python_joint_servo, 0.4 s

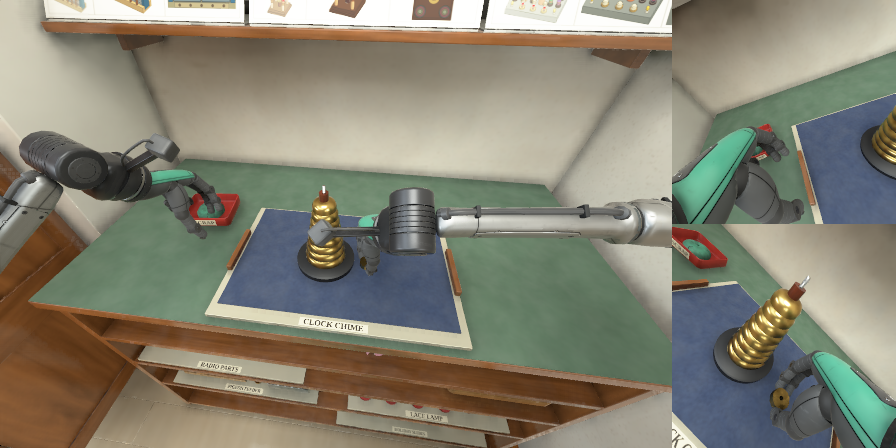R joints 97 47 -99 126 46 -77 84, 479 -84 93, 0 -1 -100, 100 3 0, 21, tips 15 29 124, 23 66 125, 6 65 125, -10 42 57, -22 41 52. L joints 38 47 -18 113 53 -80 37, 554 221 147, -1 -29 -96, -100 0 1, 59, tips 15 -10 124, 24 -84 126, 6 -84 125, -10 -40 66, -21 -39 59. Torso joints 245. Base. Camera 163 -4 484, 74 -4 -68, -5 -100 1
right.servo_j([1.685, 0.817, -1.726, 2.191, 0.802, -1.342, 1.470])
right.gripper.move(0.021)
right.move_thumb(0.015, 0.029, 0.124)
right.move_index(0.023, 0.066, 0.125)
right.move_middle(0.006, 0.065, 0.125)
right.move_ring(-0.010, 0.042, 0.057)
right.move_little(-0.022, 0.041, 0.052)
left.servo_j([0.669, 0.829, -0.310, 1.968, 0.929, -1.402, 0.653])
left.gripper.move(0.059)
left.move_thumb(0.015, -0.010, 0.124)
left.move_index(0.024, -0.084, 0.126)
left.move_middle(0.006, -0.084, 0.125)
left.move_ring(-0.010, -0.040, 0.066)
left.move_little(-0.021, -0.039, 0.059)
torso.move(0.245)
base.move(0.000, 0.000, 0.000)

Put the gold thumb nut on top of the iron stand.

right.servo_j([1.787, 0.885, -1.636, 2.171, 1.044, -1.208, 1.089])
right.gripper.move(0.006)
right.move_thumb(0.016, 0.037, 0.123)
right.move_index(0.023, 0.061, 0.124)
right.move_middle(0.006, 0.060, 0.124)
right.move_ring(-0.011, 0.042, 0.056)
right.move_little(-0.021, 0.042, 0.051)
left.servo_j([0.670, 0.829, -0.309, 1.969, 0.930, -1.403, 0.653])
left.move_thumb(0.015, -0.009, 0.124)
torso.move(0.244)
